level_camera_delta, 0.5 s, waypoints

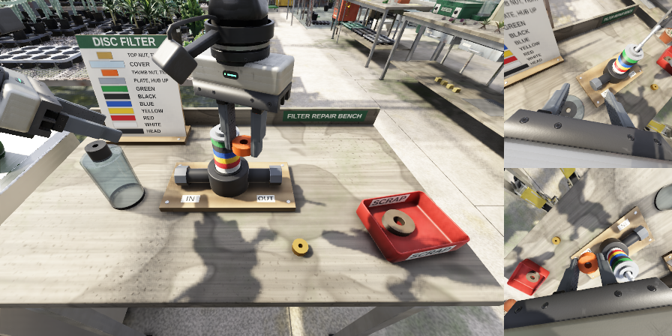R -13 188 251, 0 100 0, -90 0 43, 32. L -255 194 310, 50 71 50, 71 0 -70, 66. Base. Head 0 43. Camera 391, 0 69 73, 100 0 0

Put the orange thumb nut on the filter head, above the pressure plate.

R466433577501467500491 L464522507500500500500 B500500500 E501498
